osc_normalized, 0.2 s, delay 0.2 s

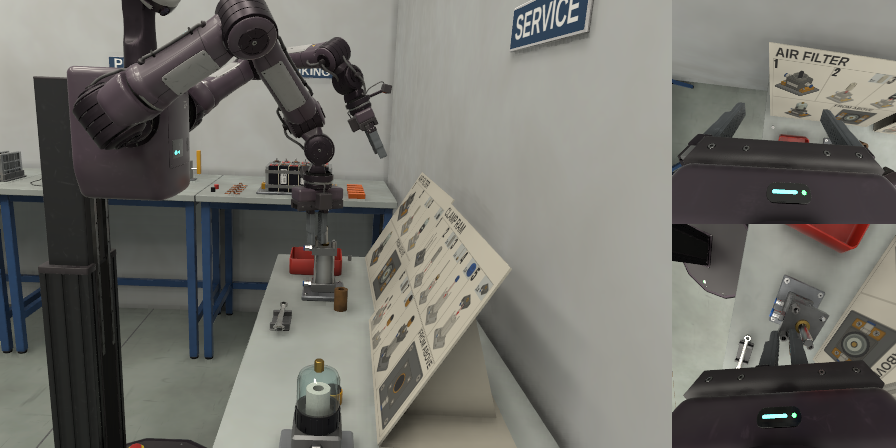R 452 -21 142, 0 0 -100, 89 45 0, 14. L 611 253 324, 45 2 -89, 4 -100 0, 110. Base. Camera 485 -1217 462, 1 97 -23, 100 0 4

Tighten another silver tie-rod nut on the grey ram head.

[0.000, -0.004, 0.003, 0.002, -0.001, 0.063, 1.00, 0.000, 0.000, 0.000, 0.000, 0.000, 0.000, -1.00, 0.000, 0.000, 0.000]
